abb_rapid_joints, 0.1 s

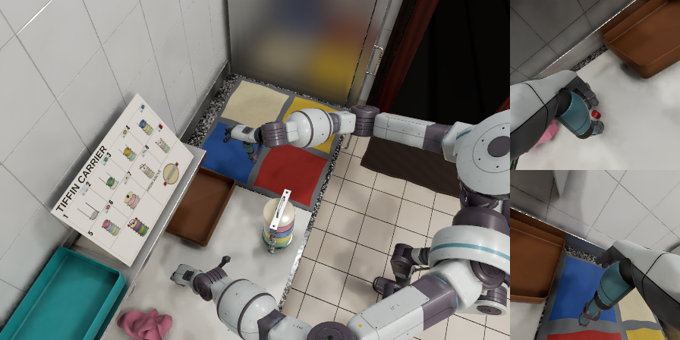R joints 87 19 -52 88 18 -94 60, 900 -54 157, 13 -4 -99, 95 -29 13, 119, tips 21 -14 152, 30 130 154, 6 130 155. L joints -49 127 44 80 83 -26 37, 863 471 25, -1 -1 -100, -100 0 1, 40, tips 21 -28 153, 30 -88 154, 6 -88 154. Torso joints 448. Base. Camera 496 763 1519, 20 -47 -86, -92 -39 0
T_ROB_R: MoveAbsJ [87.4,19.3,-52.2,88.2,17.8,-93.6,60.2], vmax, fine, tool0;
T_ROB_R: g_MoveTo 119.0;
T_ROB_R: Set_thumb [21.4,-13.6,151.9];
T_ROB_R: Set_index [29.9,129.6,153.6];
T_ROB_R: Set_middle [5.8,130.3,154.5];
T_ROB_L: MoveAbsJ [-48.6,126.6,44.5,79.6,82.9,-26.3,36.6], vmax, fine, tool0;
T_ROB_L: g_MoveTo 39.6;
T_ROB_L: Set_thumb [21.2,-28.1,153.0];
T_ROB_L: Set_index [29.7,-88.0,154.2];
T_ROB_L: Set_middle [5.7,-88.3,154.2];
Set_torso [448.4];
Set_base [0.0,0.0,0.0];

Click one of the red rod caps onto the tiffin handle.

T_ROB_R: Set_thumb [21.2,-13.5,151.9];
T_ROB_R: Set_index [30.0,129.5,153.6];
T_ROB_R: Set_middle [5.7,130.2,154.5];
T_ROB_L: MoveAbsJ [-48.7,126.6,44.4,79.7,82.5,-26.1,37.0], vmax, fine, tool0;
T_ROB_L: g_MoveTo 40.1;
T_ROB_L: Set_thumb [21.1,-28.0,153.4];
T_ROB_L: Set_middle [5.7,-88.4,154.1];
Set_base [0.1,-0.1,0.0];
